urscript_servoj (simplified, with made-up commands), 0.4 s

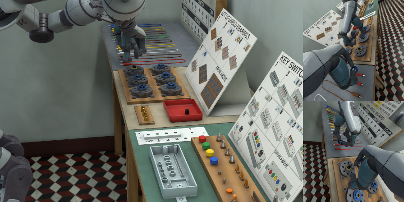R joints -34 129 46 131 50 -39 64, 597 -122 65, -2 -1 -100, 82 57 -2, 19, tips 24 29 134, 26 82 135, 9 54 93. L joints 69 34 -39 118 65 -84 -11, 623 32 62, 0 0 -100, -36 93 0, 6, tips 24 -38 134, 27 -73 136, 9 -55 79. Torso joints 392. Base. Camera -85 -1876 707, 36 84 -40, 92 -40 -1
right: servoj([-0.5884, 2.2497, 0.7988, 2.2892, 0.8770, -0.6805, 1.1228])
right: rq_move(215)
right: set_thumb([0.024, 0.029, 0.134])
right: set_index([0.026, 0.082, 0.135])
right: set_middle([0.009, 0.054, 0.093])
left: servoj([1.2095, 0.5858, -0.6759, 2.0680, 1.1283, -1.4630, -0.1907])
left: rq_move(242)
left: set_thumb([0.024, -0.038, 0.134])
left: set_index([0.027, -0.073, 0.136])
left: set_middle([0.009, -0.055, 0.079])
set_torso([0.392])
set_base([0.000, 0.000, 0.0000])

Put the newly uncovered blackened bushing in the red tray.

right: servoj([-0.6287, 2.2701, 0.8399, 2.2761, 0.8200, -0.7285, 1.2220])
right: rq_move(231)
right: set_thumb([0.024, 0.032, 0.132])
right: set_index([0.026, 0.077, 0.135])
right: set_middle([0.009, 0.054, 0.092])
left: servoj([1.2101, 0.5853, -0.6764, 2.0671, 1.1281, -1.4638, -0.1902])
left: rq_move(255)
left: set_thumb([0.025, -0.043, 0.132])
left: set_index([0.028, -0.068, 0.133])
set_base([0.000, 0.000, -0.0002])
